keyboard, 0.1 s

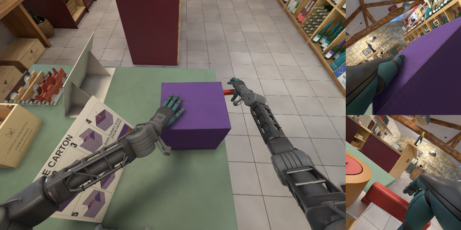R 362 734 635, -7 90 44, -12 -44 89, 96, tips 15 -12 123, 21 102 126, 4 106 125, -13 107 122. L -10 573 328, 17 92 36, -38 40 -83, 30, tips 55 -104 74, 27 -144 97, 4 -154 102, -18 -145 97. Base. Head -25 58. Camera 755, 0 85 53, 100 0 0

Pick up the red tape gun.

R> a1 f9 L> x4
